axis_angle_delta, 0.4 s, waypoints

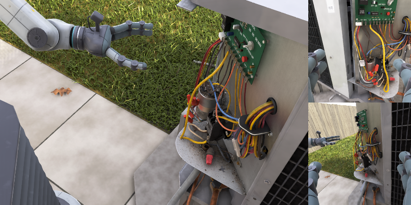R 523 -129 455, 26 96 -7, 96 -27 -12, 126, tips 0 -75 146, 12 74 147, -12 74 147. L 461 375 410, 96 -27 -8, -28 -96 -6, 115, tips 0 67 146, 12 -65 147, -12 -65 147. Camera 376 -242 929, 11 63 -77, 98 -18 0

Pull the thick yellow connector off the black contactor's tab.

right position: 0.0 0.0 0.0; rotation: 0.60 -0.80 0.00 0.1
left position: 1.4 -3.4 -2.7; rotation: -0.78 0.45 0.44 16.5; gripper: 8.8; thumb: 0.0 -1.1 0.0; index: 0.0 1.7 0.0; middle: 0.0 1.7 0.0
